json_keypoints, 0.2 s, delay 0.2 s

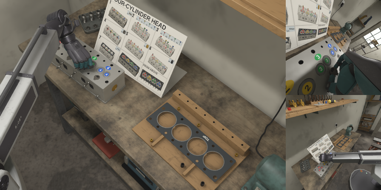R 528 422 107, -15 -6 -99, 38 -92 0, 4, tips 18 30 104, 18 65 104, 7 33 77, -8 29 70, -16 30 61. Base. Camera 266 -555 1274, 29 51 -81, 87 -50 0
{"arm": {"points": [546.0, 429.2, 225.9, 523.3, 433.1, 107.5, 532.4, 411.0, 107.5], "thumb": [17.6, 29.9, 103.9], "index": [18.0, 64.9, 104.3], "middle": [6.8, 32.6, 77.1], "ring": [-8.4, 29.1, 70.4], "little": [-16.5, 30.3, 60.7]}, "base": [0.0, 0.0, 0.000]}

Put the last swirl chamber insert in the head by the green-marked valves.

{"arm": {"points": [545.9, 429.7, 235.0, 523.9, 431.7, 116.6, 531.6, 413.2, 116.5], "thumb": [17.8, 33.9, 102.2], "index": [18.9, 60.5, 103.1], "middle": [7.1, 31.7, 71.9], "ring": [-8.4, 28.3, 65.3], "little": [-15.9, 31.1, 57.3]}}
